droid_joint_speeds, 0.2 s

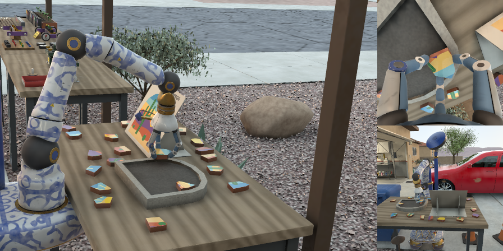R joints -42 18 -49 106 22 65 -41, 466 35 75, -2 11 -99, 90 43 3, 51, tips 0 -33 146, 30 17 146, -28 16 146. Torso joints 416. Base. Camera -163 -1552 709, 40 87 -30, 92 -40 6

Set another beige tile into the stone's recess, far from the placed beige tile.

[0.02, 0.02, 0.01, 0.01, 0.02, -0.02, -0.03, 0.75, 0.000, 0.000, 0.000, 0.000, 0.000, 0.000, 0.000, 0.000, 0.000, 0.000, 0.000, 0.000, 0.00]
